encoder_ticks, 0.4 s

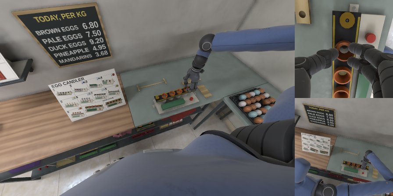R joints 102 69 -122 117 -70 -5 -49, 585 -473 106, -1 0 -100, -100 -9 1, 17, tips 0 -22 177, 15 18 176, -15 18 176. Torso joints 805. Base. Head -14 56. Camera 120 -24 789, 54 -13 -83, -25 -97 0
3208,2830,659,3381,1254,1988,1494,17,0,-22,177,15,18,176,-15,18,176,805,0,0,2048,1886,2687

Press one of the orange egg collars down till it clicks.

3225,2831,647,3389,1255,1990,1499,6,0,-10,172,15,14,175,-15,14,175,801,0,0,2048,1886,2687
